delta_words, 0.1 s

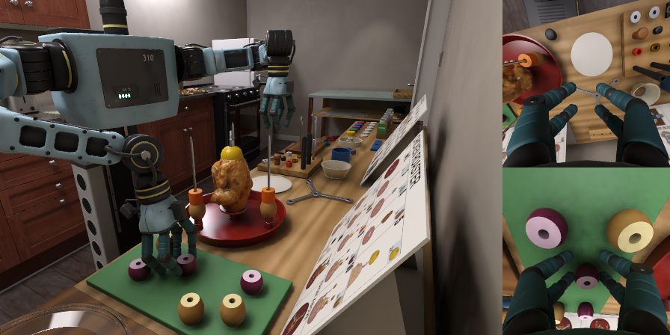R -152 365 478, 20 98 -7, 34 0 94, 35, tips 18 -26 131, 19 26 131, -19 27 132, -19 -25 132. L 76 176 870, 0 100 0, 65 0 76, 27, tips 18 21 131, 19 -22 131, -19 -21 131, -19 21 131. Base. Camera 1197, -1 34 94, 100 2 0

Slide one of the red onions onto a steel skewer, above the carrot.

R right 0 close 1t500500500i500500500m500495500r500504499 L right 0 tipaway 0 close 1t500500500i500501500m500500500r500500500
